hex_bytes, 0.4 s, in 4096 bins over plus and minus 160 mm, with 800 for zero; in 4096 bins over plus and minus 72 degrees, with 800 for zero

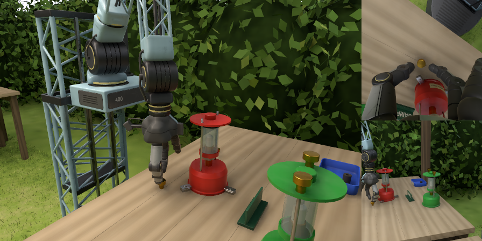R -58 369 663, -1 100 1, 15 -1 99, 35, tips 0 -31 176, 30 125 157, 0 28 178, -30 124 157. Camera 426, 0 31 95, 100 0 0

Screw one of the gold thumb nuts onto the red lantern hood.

7F47F48D47FE7F2800C6880080C7FF800800800800800800800800800
